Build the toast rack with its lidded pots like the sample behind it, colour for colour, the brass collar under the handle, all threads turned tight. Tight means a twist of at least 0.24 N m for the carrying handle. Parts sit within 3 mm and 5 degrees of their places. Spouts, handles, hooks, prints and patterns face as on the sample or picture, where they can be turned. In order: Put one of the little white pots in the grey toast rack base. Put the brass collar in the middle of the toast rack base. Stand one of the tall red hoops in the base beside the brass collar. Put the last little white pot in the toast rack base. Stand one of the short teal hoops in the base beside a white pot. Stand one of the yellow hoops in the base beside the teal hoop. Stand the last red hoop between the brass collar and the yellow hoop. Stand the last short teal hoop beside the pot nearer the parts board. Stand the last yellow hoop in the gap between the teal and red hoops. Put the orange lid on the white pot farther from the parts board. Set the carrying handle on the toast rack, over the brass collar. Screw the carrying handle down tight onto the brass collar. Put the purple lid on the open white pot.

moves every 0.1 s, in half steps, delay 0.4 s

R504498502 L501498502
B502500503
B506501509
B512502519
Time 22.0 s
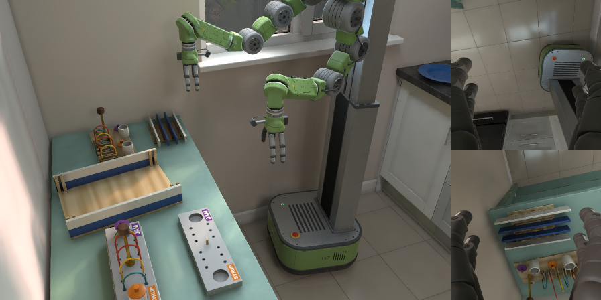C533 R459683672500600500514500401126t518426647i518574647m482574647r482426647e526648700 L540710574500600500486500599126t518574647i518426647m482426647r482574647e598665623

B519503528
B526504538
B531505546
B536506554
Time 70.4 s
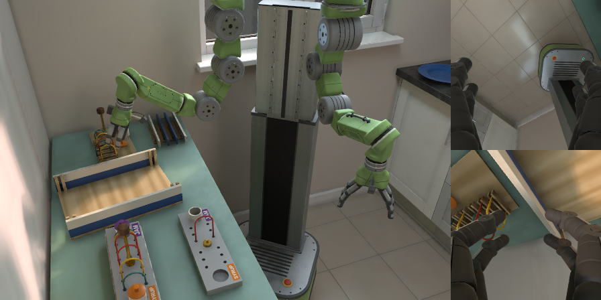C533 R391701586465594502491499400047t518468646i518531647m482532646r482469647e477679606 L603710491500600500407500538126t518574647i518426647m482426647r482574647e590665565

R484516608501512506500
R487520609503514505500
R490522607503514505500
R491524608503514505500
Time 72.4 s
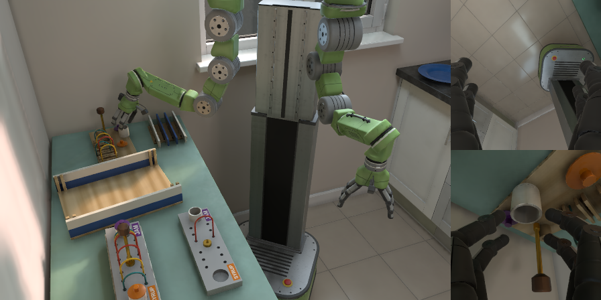C533 R382722653458589517463500407047t518468646i518531647m482532646r482469647e479683619 L603710492500600500407500538126t518574647i518426647m482426647r482574647e590665565

hold
R503516501
R503532501
R503538501
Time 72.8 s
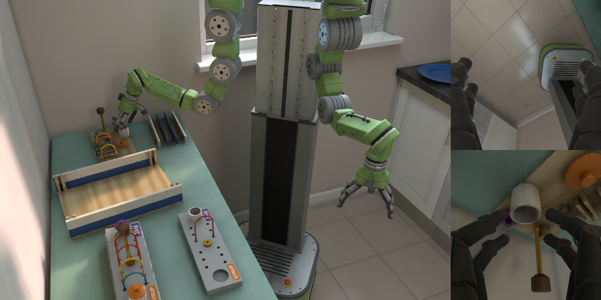C533 R382722653458589517463500407047t518468646i518531647m482532646r482469647e480682618 L603710492500600500407500538126t518574647i518426647m482426647r482574647e590665565

R503534501
R503520501
hold
hold
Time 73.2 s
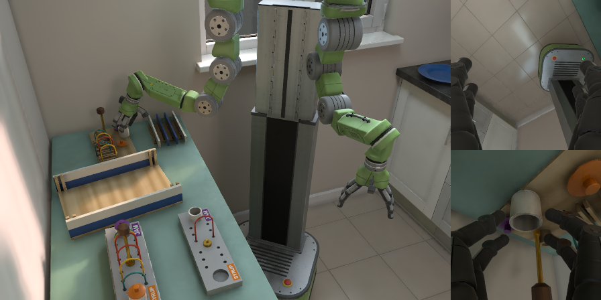C533 R382728653458589517463500407047t518468646i518531647m482532646r482469647e481683618 L603710492500600500407500538126t518574647i518426647m482426647r482574647e590665565

Rt500502500i500497500m500498500r500503500
Rt500508500i500491500m500492500r500509500
R500500500t500511500i500489500m500488500r500511500
Rt500501500i500497499m500497500r500503499
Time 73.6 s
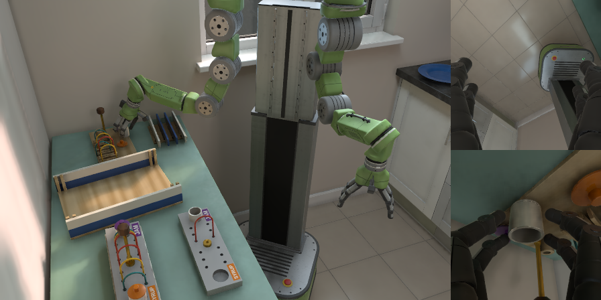C533 R382731653458589517463500407047t518468646i518531647m482532646r482469647e481683618 L603710492500600500407500538126t518574647i518426647m482426647r482574647e590665565

Rt500504499i500492498m500493499r500508498
Rt500507498i500487496m500489497r500513496
R503496501t500509498i500486496m500487496r500514496
R503484501m500489496
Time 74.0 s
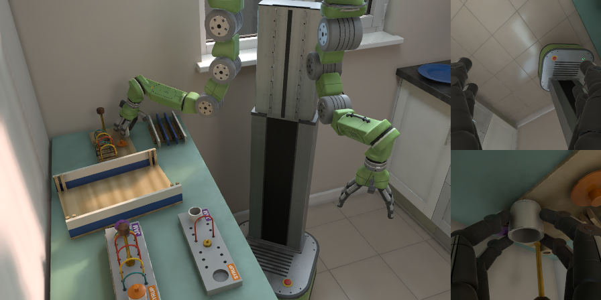C533 R382731653458589517463500407032t518476646i518524647m482524647r482476647e481683618 L603710492500600500407500538126t518574647i518426647m482426647r482574647e590665565

R501472502
R501466502
R501466502
R501478502
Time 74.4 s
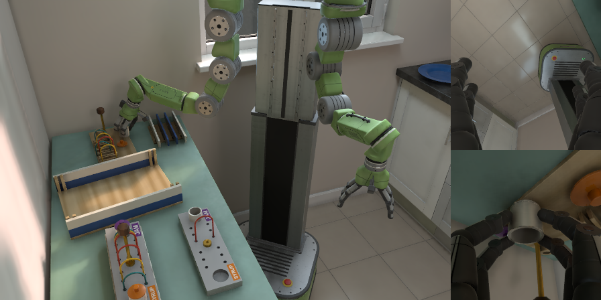C533 R382730653458589517463500407029t518477646i518522646m482522646r482478646e481683618 L603710492500600500407500538126t518574647i518426647m482426647r482574647e590665565

hold
hold
hold
R502478492500498500500
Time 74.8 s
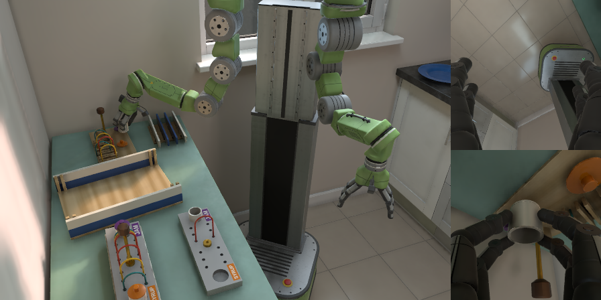C533 R382723653458589517463500407029t518477646i518522646m482522646r482478646e480682618 L603710492500600500407500538126t518574647i518426647m482426647r482574647e590665565

R502458480500496500500
R500444458500490500500
R500440434500484500500
R500442416500478500500
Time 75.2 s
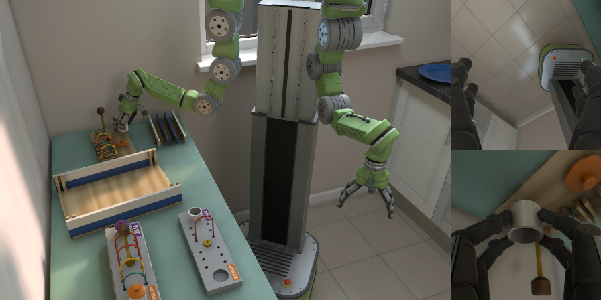C533 R382722652458589517463500407029t518477646i518522646m482522646r482478646e480682618 L603710492500600500407500538126t518574647i518426647m482426647r482574647e590665565

R501448406500476500500
R502454403497476499500
R502458403497476499500m500491498
R504464399499476498500
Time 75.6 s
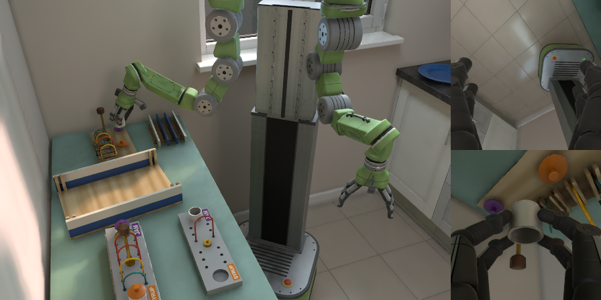C533 R382710639456589512474500404029t518477646i518522646m482522646r482478646e480681616 L603710492500600500407500538126t518574647i518426647m482426647r482574647e590665565

R506468398499476498500
R510472398500476500500
R513476398498476501500
R518480398497476499500
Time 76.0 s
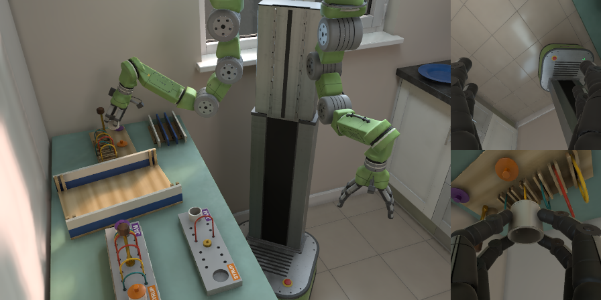C533 R381701617455589504491500400029t518477646i518522646m482522646r482478646e478680613 L603710492500600500407500538126t518574647i518426647m482426647r482574647e590665565

R522486398499478498500
R527490399500478500500
R533494400497476499500
R538496402497476499500
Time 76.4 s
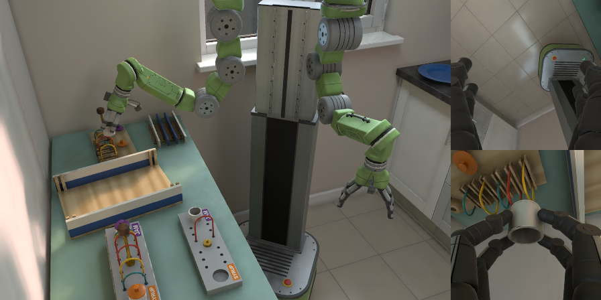C533 R384696595455589496508500400029t518477646i518522646m482522646r482478646e477678609 L603710491500600500407500538126t518574647i518426647m482426647r482574647e590665565

R544498403499478498500
R548502405499478498500
R552504408498478501500
R555508410498478501500
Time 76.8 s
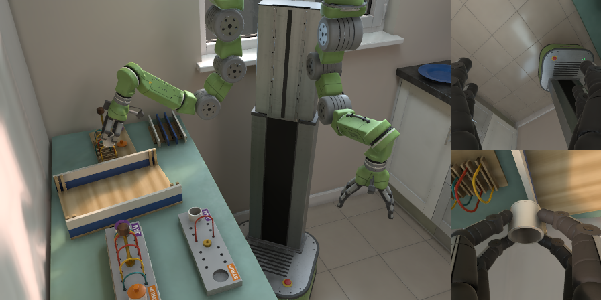C533 R390695572457590489525500403029t518477646i518522646m482522646r482478646e478678605 L603710491500600500407500538126t518574647i518426647m482426647r482574647e590665565

R556508412499478498500
R559508412499478498500
R563508415499480498500
R564510417499480498500
